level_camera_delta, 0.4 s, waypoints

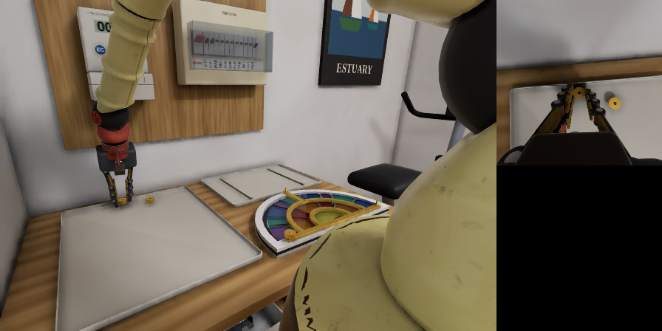R -383 327 730, -18 93 31, 86 -1 51, 24. Base. Camera 361, 0 30 96, 100 0 0

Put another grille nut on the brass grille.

R535457474499491497491 B500500500
